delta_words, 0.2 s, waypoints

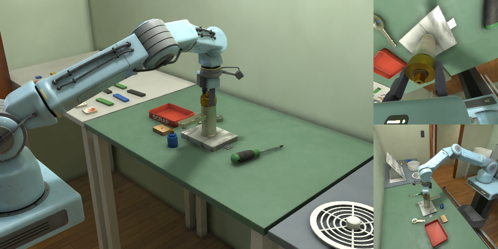R 60 532 1335, 0 100 0, 32 0 -95, 52. Base. Camera 680, -2 42 91, 100 4 0

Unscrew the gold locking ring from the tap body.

R right 1 up 1 tipaway 0 close 9 B500500500
